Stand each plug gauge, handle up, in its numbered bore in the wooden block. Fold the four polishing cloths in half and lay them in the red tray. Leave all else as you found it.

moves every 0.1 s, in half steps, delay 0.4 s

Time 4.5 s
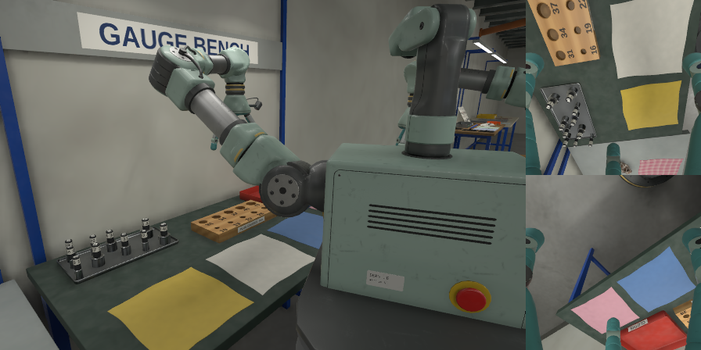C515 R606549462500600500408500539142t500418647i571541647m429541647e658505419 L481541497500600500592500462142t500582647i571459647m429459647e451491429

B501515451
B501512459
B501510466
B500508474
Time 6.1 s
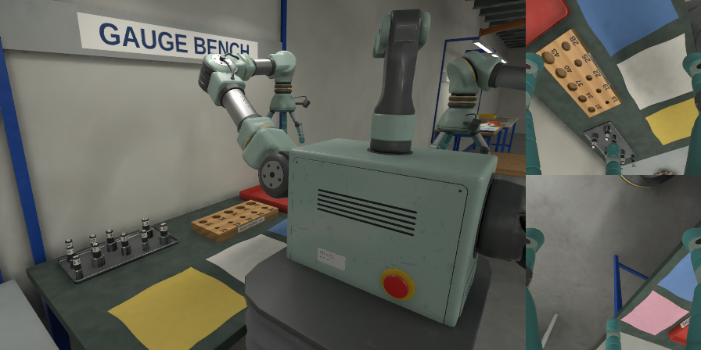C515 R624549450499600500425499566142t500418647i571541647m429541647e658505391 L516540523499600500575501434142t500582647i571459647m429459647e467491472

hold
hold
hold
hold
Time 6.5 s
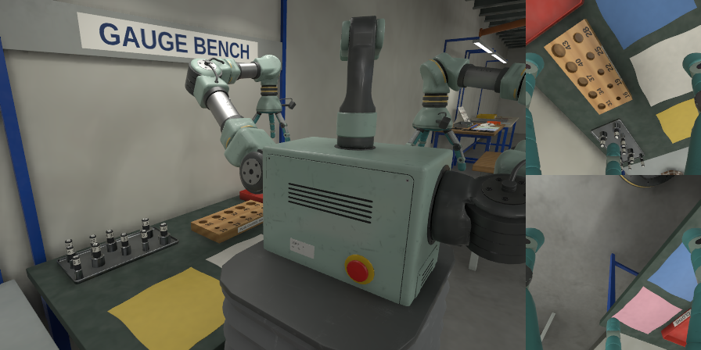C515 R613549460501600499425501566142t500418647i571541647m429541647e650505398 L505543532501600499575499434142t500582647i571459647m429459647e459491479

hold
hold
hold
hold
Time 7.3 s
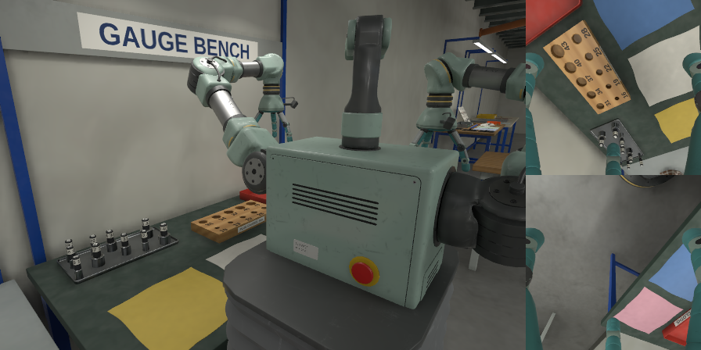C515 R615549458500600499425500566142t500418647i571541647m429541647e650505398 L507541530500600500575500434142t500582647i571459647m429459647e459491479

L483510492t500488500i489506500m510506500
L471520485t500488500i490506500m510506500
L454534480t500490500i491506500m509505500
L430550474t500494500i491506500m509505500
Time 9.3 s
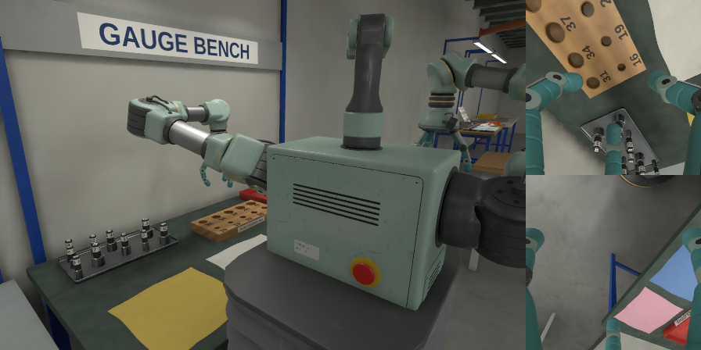C515 R616549457500600500425500566142t500418647i571541647m429541647e650505397 L461579515501600500574500433074t500546647i538478647m462478647e424518456

hold
L499496496
L501494494
hold
L501494494
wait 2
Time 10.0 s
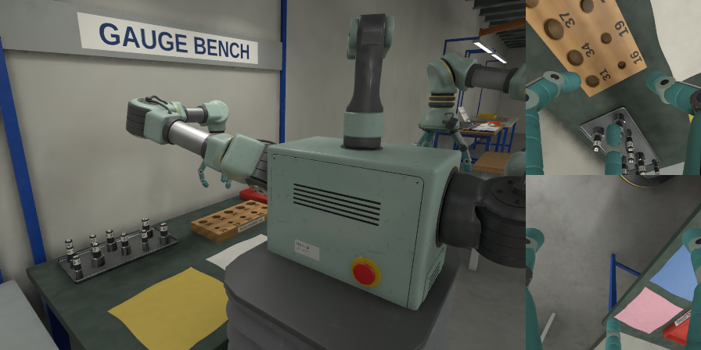C515 R616549457500600500425500566142t500418647i571541647m429541647e650505398 L460579515500600500574500433075t500546647i539477647m461478647e423518455

L493498493t500498500i499501500m502501500
L483500489t500489500i491505500m509505500e496508493
L467502483t500488500i490506500m511506500e490508481
L449504476t500488500i490506500m510506500e485508467
L426508467t500495499i495503499m506503499e480506451
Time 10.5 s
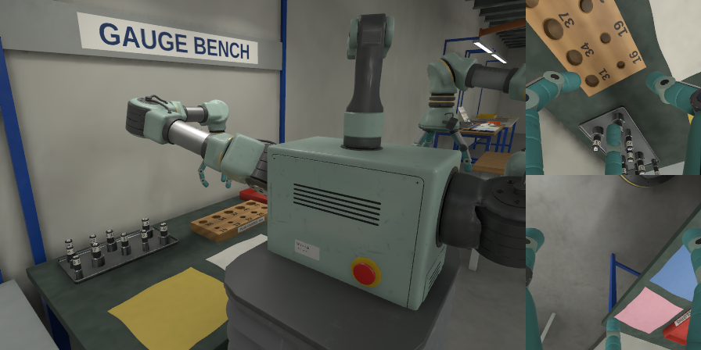C515 R616549457500600500425500566142t500418647i571541647m429541647e650505398 L461579515500600500574500433075t500546647i539477647m461478647e423518454

L408512458t500488496i485508495m515508495e477510439
L393514451t500497499i497502499m504502499e474512428
L383518445t500491498i491505498m510506497e475516423
L377518444t500505502i505497503m494497502e478520426
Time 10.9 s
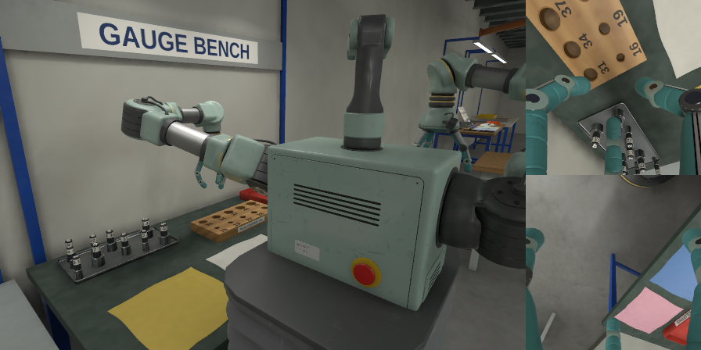C515 R616549457500600500425500566142t500418647i571541647m429541647e650505397 L455580513500600500574500433050t500532647i529483647m471484647e422518451

L378520446e481526431
L390524450498500501500i505497502e484530443
L407532456e487534458
L430542467e489538472
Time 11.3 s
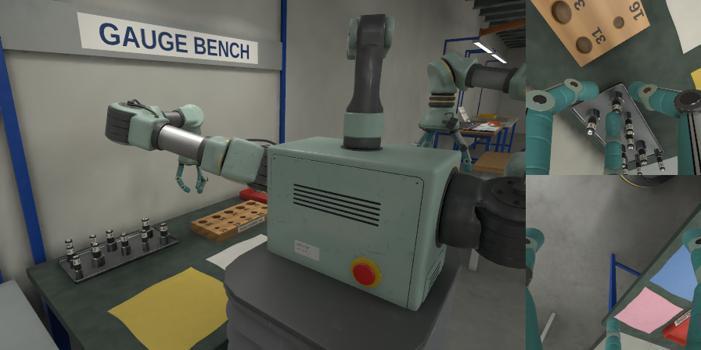C515 R616549457500600500425500566142t500418647i571541647m429541647e650505397 L438583505501600500574500433031t500524645i521488644m481489644e417520439

L453550476e491538482
L474556486e492542491
L487556492
L494546494501500502500
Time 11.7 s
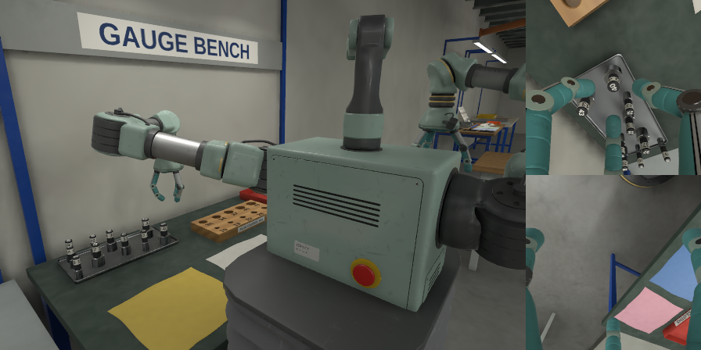C515 R616549457500600500425500566142t500418647i571541647m429541647e650505398 L421587498501600500574499433044t500531647i526485647m474485646e414525429

L498534497
L501518497
hold
hold
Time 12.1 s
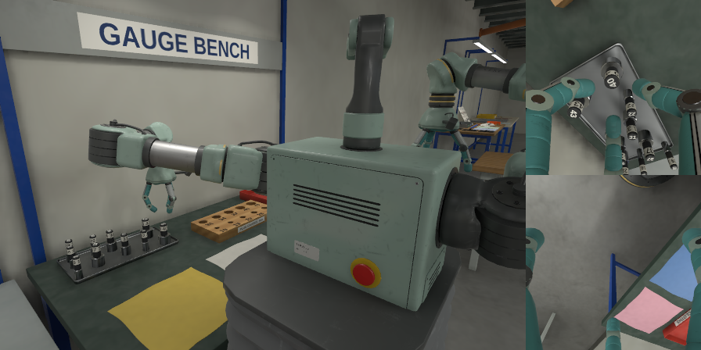C515 R616549457500600500425500566142t500418647i571541647m429541647e650505398 L416597496500600499574499433045t500531647i526485647m474485646e413531426

L501498497
hold
hold
L498502497
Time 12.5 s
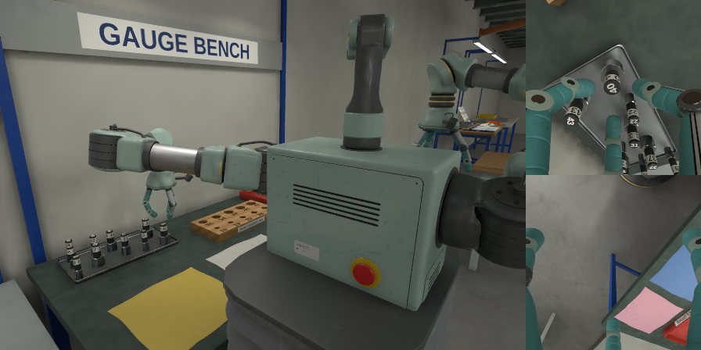C515 R616549457500600500425500566142t500418647i571541647m429541647e650505398 L416600496500600500574500433045t500531647i526485647m474485646e413534426

L495508496
L491520494
L488530493e497528499
L489536495
L492538496
L496536498
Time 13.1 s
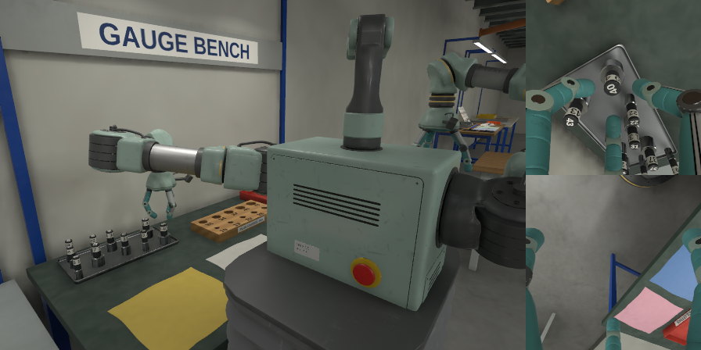C515 R616549457500600500425500566142t500418647i571541647m429541647e650505398 L415601496500600500574500433045t500531647i526485647m474485646e413534426

L499536496
L501528497
L501522497
L501512497
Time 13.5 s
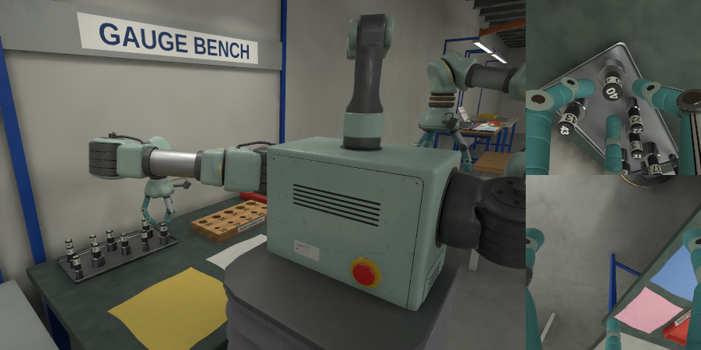C515 R616549457500600500425500566142t500418647i571541647m429541647e650505398 L414607495500600500574500433045t500531647i526485647m474485646e412538425

hold
hold
hold
Lt500496500i496502500m503502500
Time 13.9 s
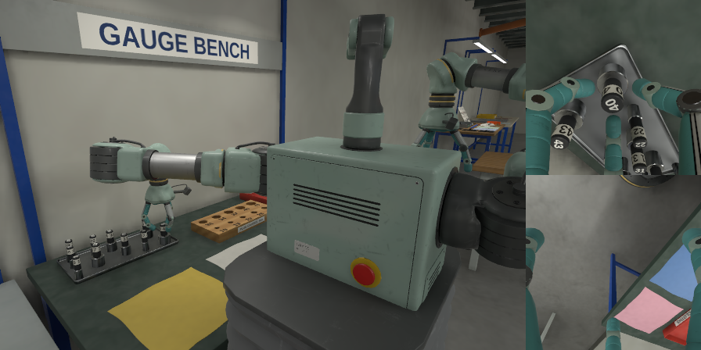C515 R616549457500600500425500566142t500418647i571541647m429541647e650505398 L414612495500600500574500433045t500531647i526485647m474485646e412541426

Lt500495500i495503500m504502500
Lt500495500
Lt500495500i495503500m504502500
Lt500495500i495503500m504502500
Lt500495500i495503500
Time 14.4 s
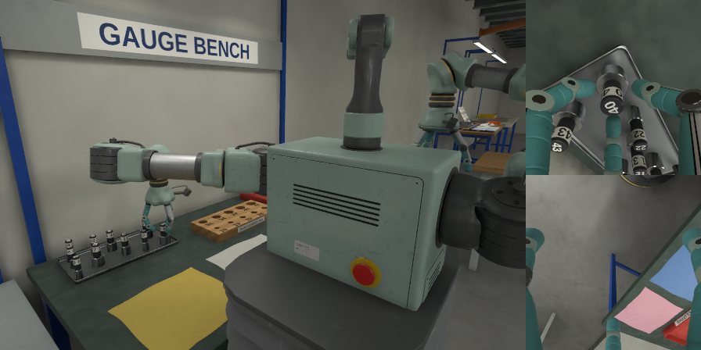C515 R616549457500600500425500566142t500418647i571541647m429541647e650505398 L414613495500600500574500433041t500529647i524486647m475486646e412541426

Lt500495500i495503500m504502500
Lt500495500i495503500m504502500
Lt500495500i500500499m504502500
Lt500499500m504502500
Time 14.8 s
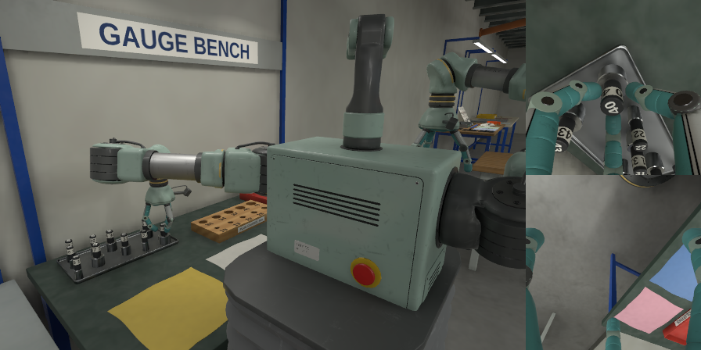C515 R616549457500600500425500566142t500418647i571541647m429541647e650505398 L414613495500600500574500433029t500522647i519489647m480488646e412541426

Lm504502500
Lm504502500
Lt500496499i497502499m503502499
Lt500490496i490506495m508505495
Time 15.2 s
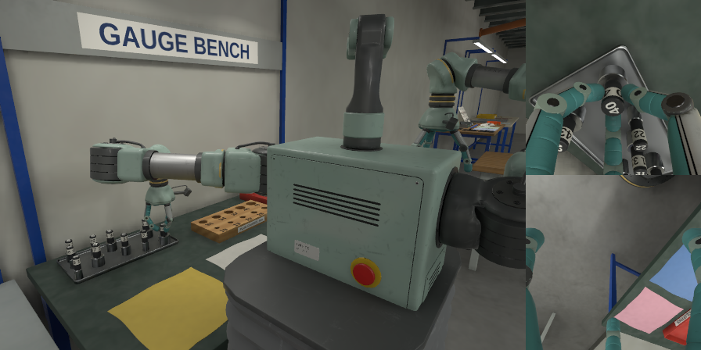C515 R616549457500600500425500566142t500418647i571541647m429541647e650505398 L414613495500600500574500433021t500518647i517490647m484490646e412541426

Lt500486494i484509492m513508492
Lm513508492
Lm513508492
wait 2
L501488497
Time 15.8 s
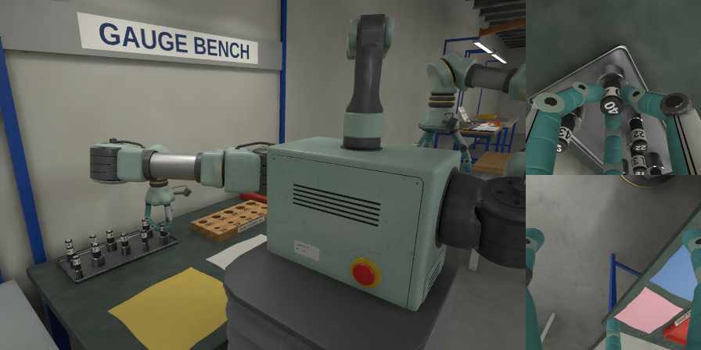C515 R616549457500600500425500566142t500418647i571541647m429541647e650505398 L414613495500600500574500433018t500516647i516490646m487492646e412541426

L501478497e501496504
L501460497e501486497
L501442497e502472499
L502424499t500488494i485510492m514508492e503460501
L508416504t500486492i483511490m516509490e504456507
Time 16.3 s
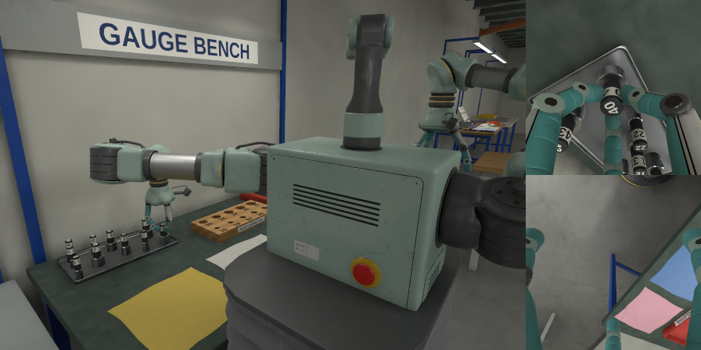C515 R616549457500600500425500566142t500418647i571541647m429541647e650505398 L414613495500600500574500433017t500516647i516490646m487492646e412541426

L523424521t500484491i481512488m518510488
L541440540i480513488m519511488
L563462564
L578480578e517484592
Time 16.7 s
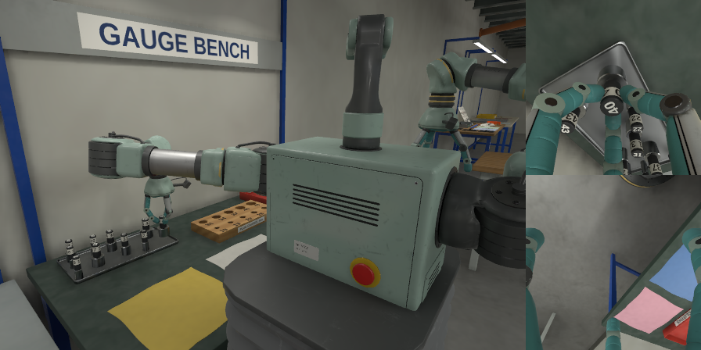C515 R616549457500600500425500566142t500418647i571541647m429541647e650505397 L414604495500600500574500433017t500516646i516490646m487492646e412538425

L586490587e521498601
L587494589502498499500e525508603
L589494588e529510603
L588494586e535512604
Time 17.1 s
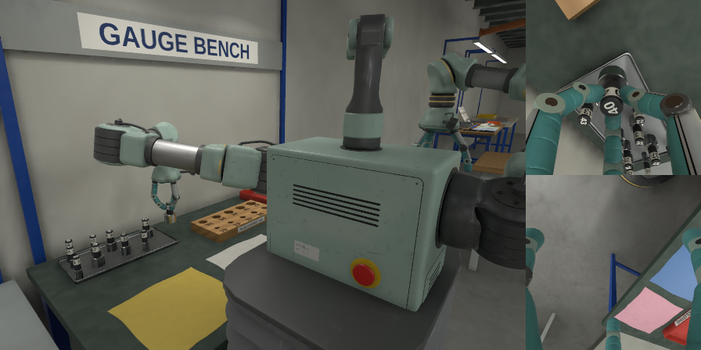C515 R616549457500600500425500566142t500418647i571541647m429541647e650505398 L420596503500600500574500433017t500515646i516490646m487492646e414531431

L589494588e540516605
L589496588e547522608
L590496589e554534611
L589496588
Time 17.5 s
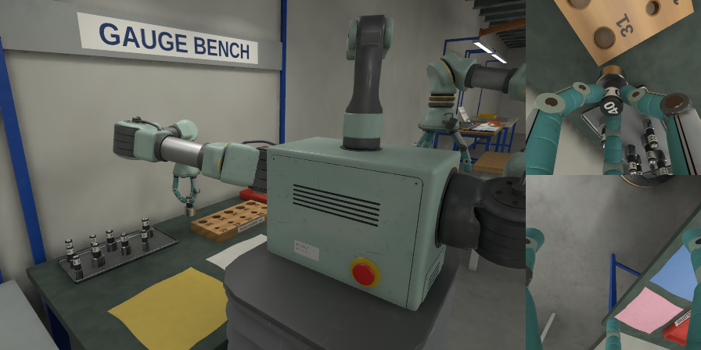C515 R616549457500600500425500566142t500418647i571541647m429541647e650505397 L434595517500600500575500434017t500515646i516490646m487492646e417531447

L587494589
L587494589
L589494588
L587494584
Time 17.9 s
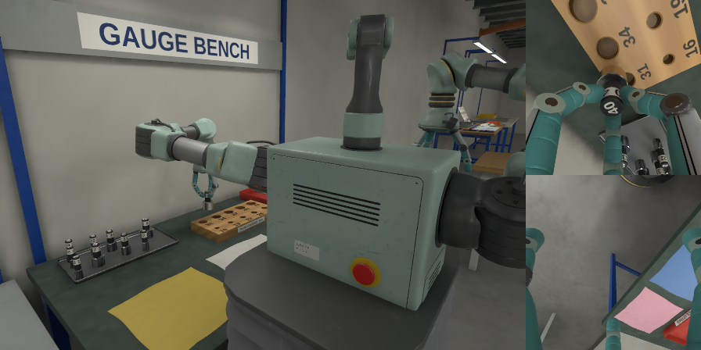C515 R616549457500600500425500566142t500418647i571541647m429541647e650505397 L447595530500600500575500434017t500515646i516490646m487492646e424534463

L579498577
L570504566
L552516550
L536526533
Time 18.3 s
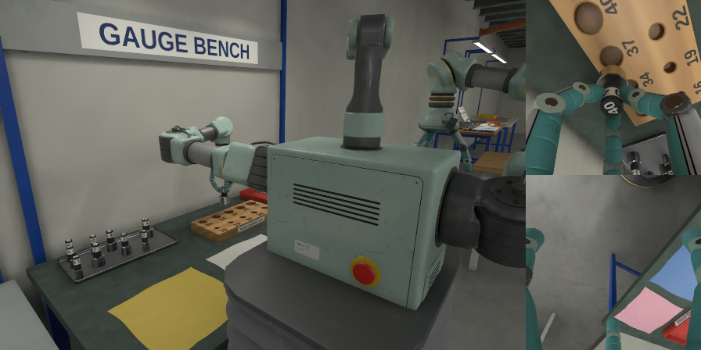C515 R616549457500600500425500566142t500418647i571541647m429541647e651505397 L463595547500600500575500434017t500515646i516490646m487492646e435541479

L518528517
L509524506
L503514498
hold
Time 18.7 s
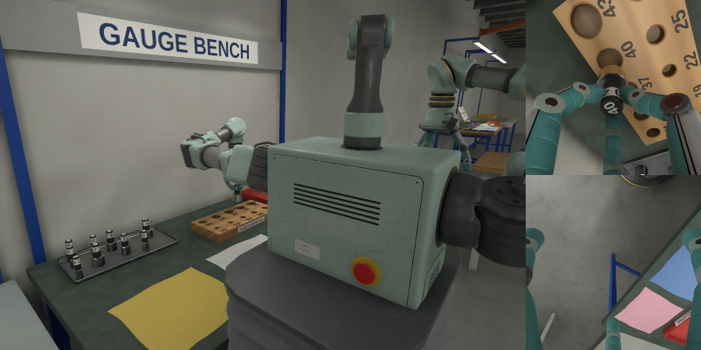C515 R616549458500600500425500566142t500418647i571541647m429541647e651505397 L473597558500600500575500434017t500515646i516490646m487492646e447547491

hold
L501494497
hold
hold
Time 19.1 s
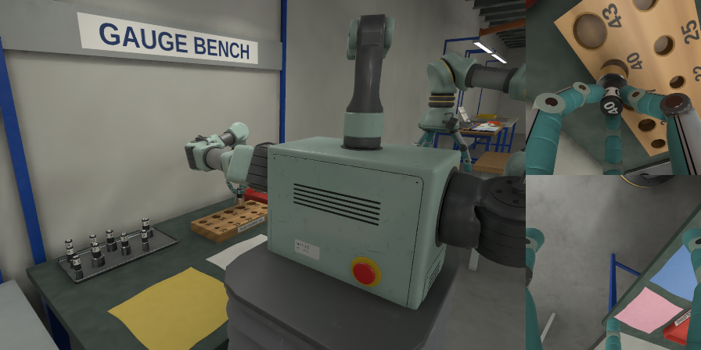C515 R616549457500600500425500566142t500418647i571541647m429541647e651505397 L475602560500600500575500434017t500515646i516490646m487492646e450549493

L501498494
L501500494
L503506493
L503508493
L501510494
L501510494m519510488
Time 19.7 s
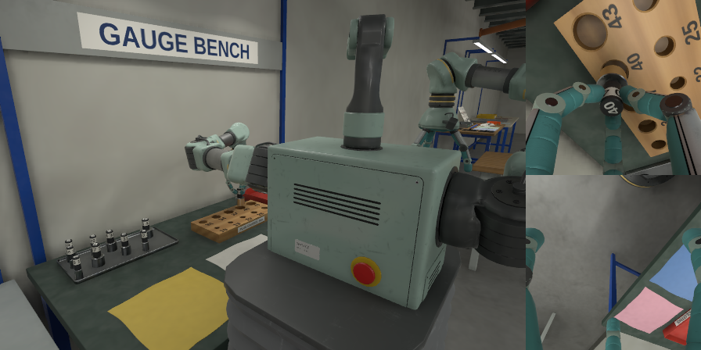C515 R616549457500600500425500566142t500418647i571541647m429541647e651505397 L475602560500600500575500434017t500515646i516490646m487492646e450550493

L501508497
L501508497
L501508497
L501506497
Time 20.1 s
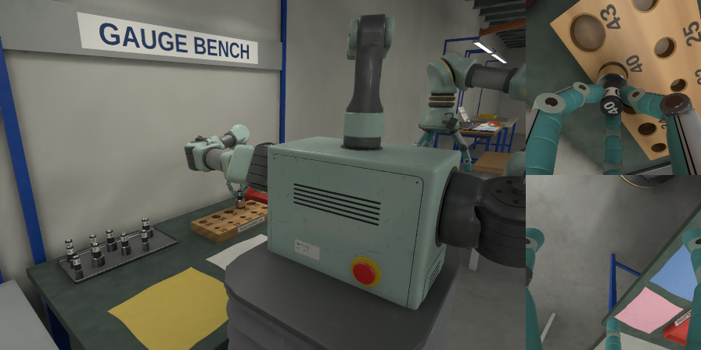C515 R616549457500600500425500566142t500418647i571541647m429541647e651505397 L475604560500600500575500434017t500515646i516490646m487492646e450550493

L499502496
L499498496
hold
hold
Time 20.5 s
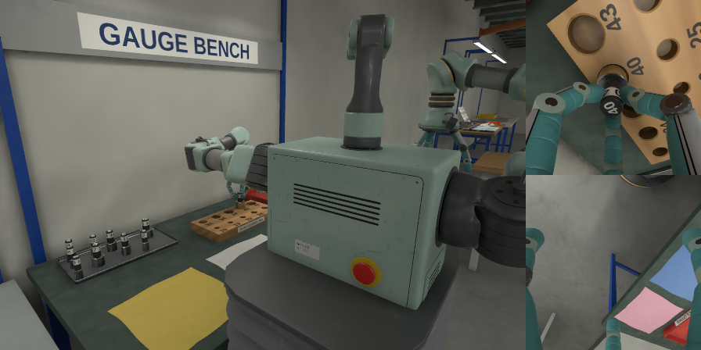C515 R616549457500600500425500566142t500418647i571541647m429541647e651505397 L475606560500600500575500434017t500515646i516490646m487492646e450550493

L501496497
L501500497
L501504497
L502506496
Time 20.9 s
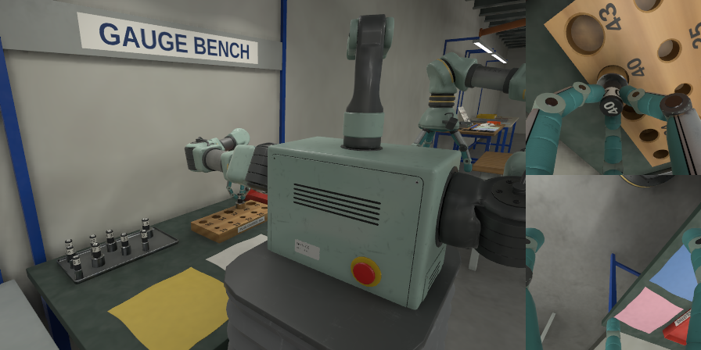C515 R616549457500600500425500566142t500418647i571541647m429541647e651505397 L475608560500600500575500434017t500515646i516490646m487492646e450551493

L501508494
L499508496
L499506496
L501504497
hold
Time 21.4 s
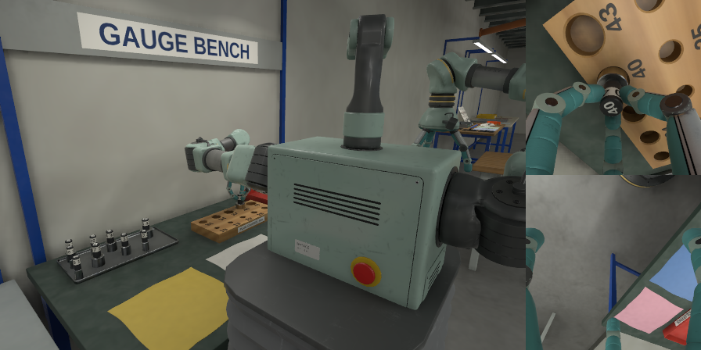C515 R616549457500600500425500566142t500418647i571541647m429541647e651505397 L475609560500600500575500434017t500515646i516490646m487492646e450551493

hold
hold
L501496497
L501498497
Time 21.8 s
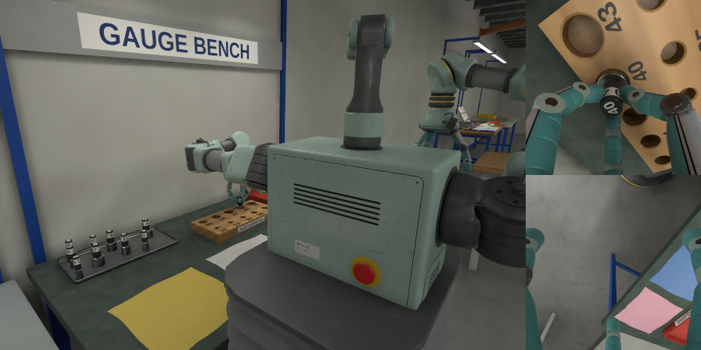C515 R616549457500600500425500566142t500418647i571541647m429541647e651505397 L475611560500600500575500434017t500515646i516490646m487492646e450551493

L501500497
hold
L501500497
hold
L501500497t501485492i480514487
hold
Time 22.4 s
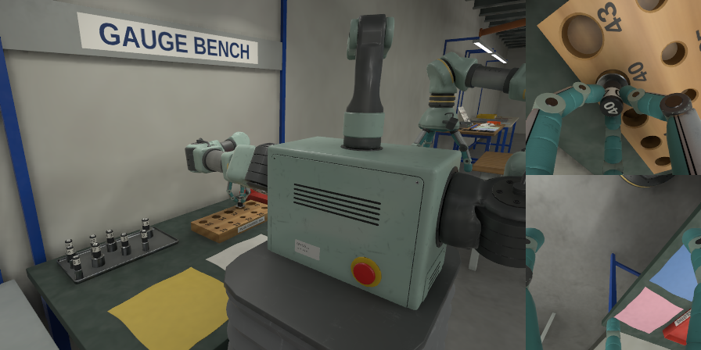C515 R616549457500600500425500566142t500418647i571541647m429541647e650505397 L476611560500600500575500434017t500515646i516490646m487492646e450552493

hold
L501502497t500492497i489507495m510505495
Lt500499500i500500501m501500500
Lt500501500i501499500m499499500
Lt500503500i502499500m498499500
Lt500504499i503498499m497498499
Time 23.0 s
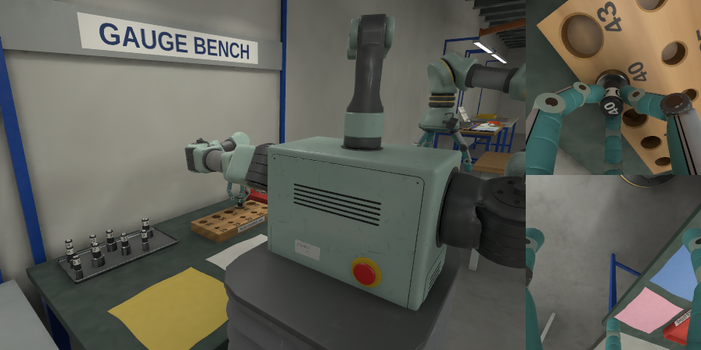C515 R616549457500600500425500566142t500418647i571541647m429541647e650505397 L475611560500600501575500434017t500516646i516491646m486492646e450552493

Lt500509500i507496500m493496500
Lt500508500i506497500m492496500
Lm494497501
hold
hold
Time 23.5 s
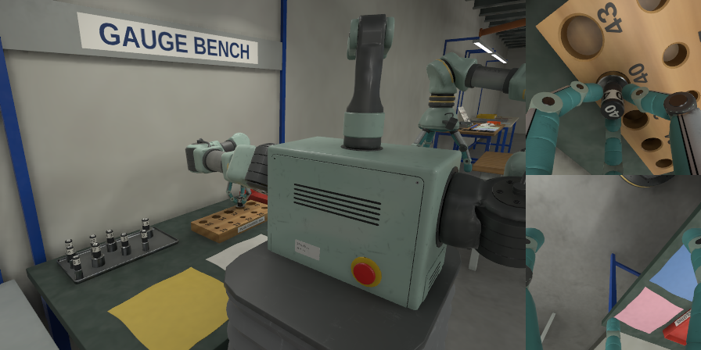C515 R616549458500600500425500566142t500418647i571541647m429541647e650505397 L476612560500600500575500434024t500520646i518489646m483490646e450552493

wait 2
L501488497t500501500
L499476496
L499456496
L497436495
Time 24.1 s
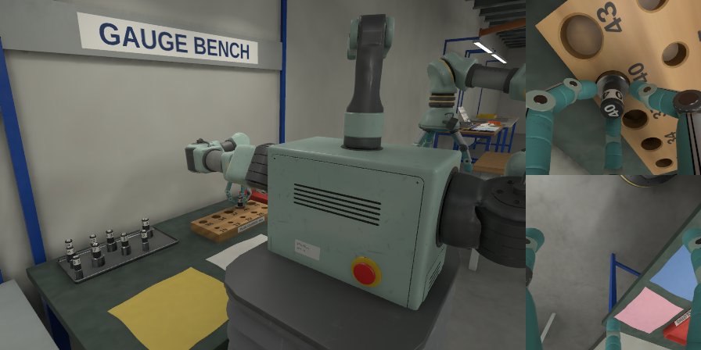C515 R616549457500600500425500566142t500418647i571541647m429541647e650505397 L476612560500600500575500434038t500527646i524486646m477486646e450552493

L487420487
L467414476
L437432455
L409458438
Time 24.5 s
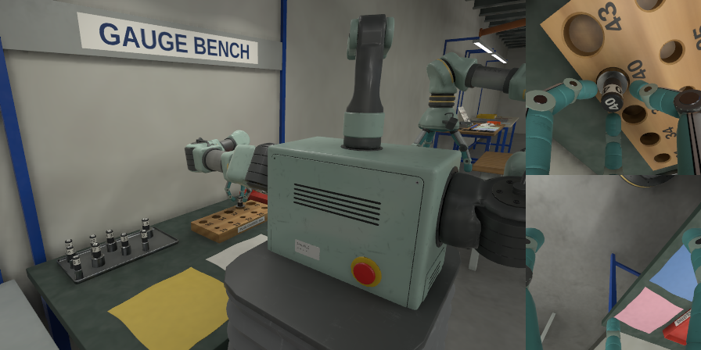C515 R616549457500600500425500566142t500418647i571541647m429541647e650505397 L475608560500600500575500434039t500528646i524486646m477486646e450551493

L390482424
L381492418
L378494417e427454414
L380496419
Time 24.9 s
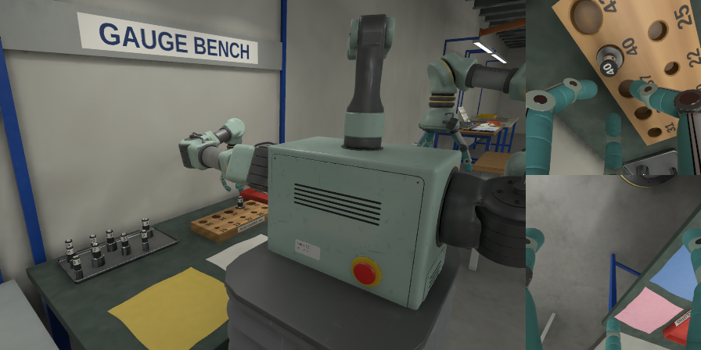C515 R616549457500600500425500566142t500418647i571541647m429541647e650505397 L471597557500600501575500434039t500528646i524486646m477486646e446547491

L381498418
L381498418
L378496417e455476417
L378496417e460488421
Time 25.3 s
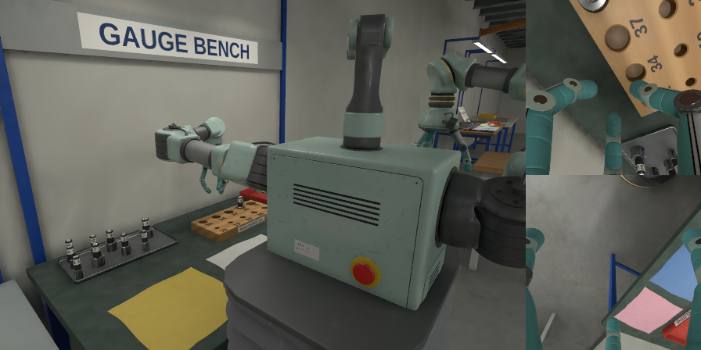C515 R616549457500600500425500566142t500418647i571541647m429541647e650505397 L450595543500600501575501434039t500528646i524486646m477486646e432539477

L380496419
L380498419
L380498419
L381498418e477506436
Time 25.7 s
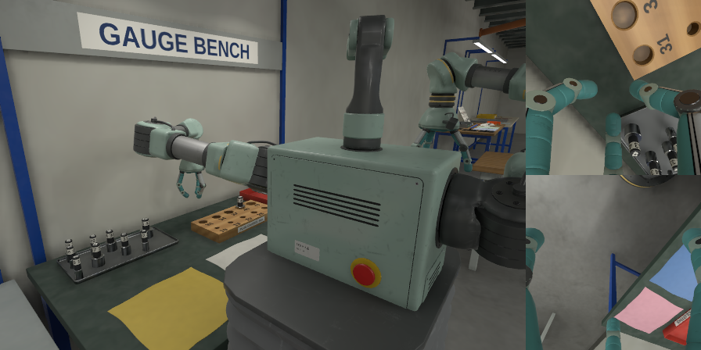C515 R616549457500600500425500566142t500418647i571541647m429541647e650505397 L431596531500600501575500434039t500528646i524486646m477486646e423532462

L387504423e481516446
L399512430
L424530447
L450544464
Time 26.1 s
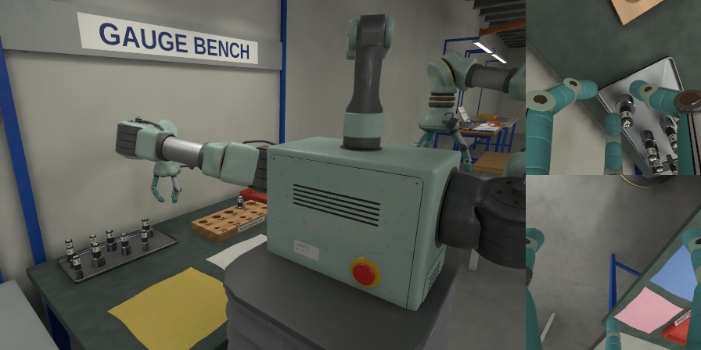C515 R616549457500600500425500566142t500418647i571541647m429541647e650505397 L412596518500600500575500434039t500528646i524486646m477486646e418531449

L476546482
L489536491
L498520497
hold
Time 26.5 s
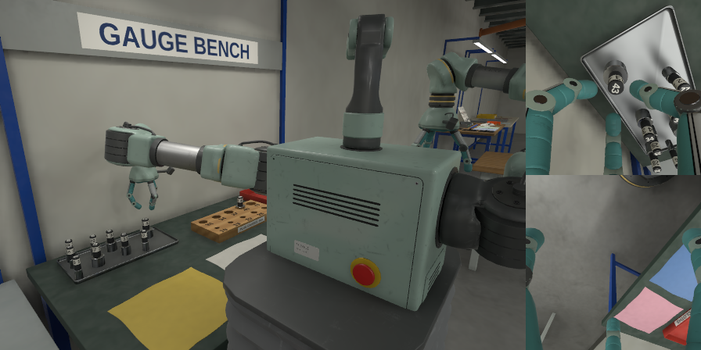C515 R616549457500600500425500566142t500418647i571541647m429541647e650505397 L396599508501600500575500434039t500528646i524486646m477486646e415534440

hold
hold
L502504496
L505514497
